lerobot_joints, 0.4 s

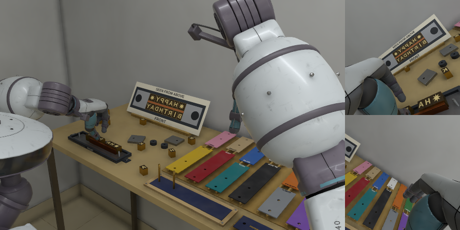R joints 163 62 -62 109 -88 110 -133, 651 -321 286, 0 0 -100, 100 0 0, 119, tips 21 -14 152, 30 130 154, 6 130 155. L joints 151 64 -76 142 60 -103 79, 662 244 68, 28 16 -95, -93 -20 -30, 5, tips 21 -39 153, 24 -76 155, 9 -53 91. Torso joints 79. Base. Camera 25 -616 562, 71 59 -38, 64 -77 1
{"right_j1.pos": 163.1, "right_j2.pos": 61.8, "right_j3.pos": -61.6, "right_j4.pos": 109.3, "right_j5.pos": -88.3, "right_j6.pos": 109.8, "right_j7.pos": -133.4, "right_grip.pos": 100, "right_thumb_x.pos": 21.3, "right_thumb_y.pos": -13.6, "right_thumb_z.pos": 151.9, "right_index_x.pos": 30.0, "right_index_y.pos": 129.6, "right_index_z.pos": 153.6, "right_middle_x.pos": 5.7, "right_middle_y.pos": 130.3, "right_middle_z.pos": 154.5, "left_j1.pos": 151.2, "left_j2.pos": 64.2, "left_j3.pos": -75.7, "left_j4.pos": 141.5, "left_j5.pos": 59.6, "left_j6.pos": -103.1, "left_j7.pos": 78.7, "left_grip.pos": 4, "left_thumb_x.pos": 21.3, "left_thumb_y.pos": -39.0, "left_thumb_z.pos": 152.9, "left_index_x.pos": 23.6, "left_index_y.pos": -76.5, "left_index_z.pos": 154.6, "left_middle_x.pos": 8.8, "left_middle_y.pos": -52.9, "left_middle_z.pos": 91.2, "t1.pos": 79.1, "forward.pos": 0.0, "left.pos": 0.0, "turn_left.pos": 0.0}

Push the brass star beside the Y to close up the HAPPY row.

{"right_j1.pos": 162.9, "right_j2.pos": 61.8, "right_j3.pos": -61.4, "right_j4.pos": 109.2, "right_j5.pos": -88.4, "right_j6.pos": 109.8, "right_j7.pos": -133.5, "right_grip.pos": 100, "right_thumb_x.pos": 21.2, "right_thumb_y.pos": -13.5, "right_thumb_z.pos": 151.9, "right_index_x.pos": 30.0, "right_index_y.pos": 129.5, "right_index_z.pos": 153.6, "right_middle_x.pos": 5.7, "right_middle_y.pos": 130.2, "right_middle_z.pos": 154.5, "left_j1.pos": 148.7, "left_j2.pos": 78.3, "left_j3.pos": -68.2, "left_j4.pos": 132.4, "left_j5.pos": 80.3, "left_j6.pos": -88.2, "left_j7.pos": 58.1, "left_grip.pos": 18, "left_thumb_x.pos": 21.3, "left_thumb_y.pos": -28.2, "left_thumb_z.pos": 153.0, "left_index_x.pos": 22.5, "left_index_y.pos": -87.5, "left_index_z.pos": 154.3, "left_middle_x.pos": 8.8, "left_middle_y.pos": -53.8, "left_middle_z.pos": 93.0, "t1.pos": 78.8, "forward.pos": -0.1, "left.pos": 0.0, "turn_left.pos": 0.0}
